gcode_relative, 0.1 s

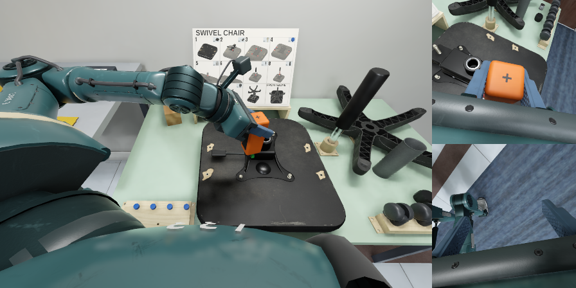R 267 -422 251, -1 0 -100, 0 -100 0, 110. L 421 115 301, 60 -55 -58, -68 -73 -1, 42. Base. Head 32 48. Camera 96 42 586, 57 35 -74, 52 -85 0

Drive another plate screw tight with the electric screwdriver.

T2 G91 G1 X12.2 Y-20.5 Z0.1 A0.0 B0.1 C1.1 S32.1
